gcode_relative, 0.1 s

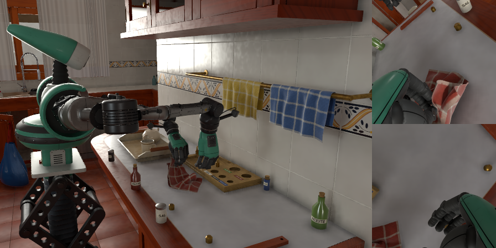R 460 -355 198, 0 76 -65, -1 -65 -76, 33, tips 15 22 125, 21 71 125, 4 71 125, -12 72 122, -28 74 110. L 471 -79 82, 0 -1 -100, -3 100 -1, 0, tips 11 -52 118, 19 -59 126, 2 -57 125, -13 -51 122, -28 -54 109. Base. Camera -86 -1313 591, 43 87 -23, 90 -45 -1

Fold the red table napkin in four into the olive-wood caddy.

T2 G91 G1 X0.5 Y-1.1 Z10.9
T2 M100 (index) 0.1 1.0 -0.2
T2 M100 (middle) 0.3 1.5 -0.1
T2 M100 (little) -0.1 1.2 0.0
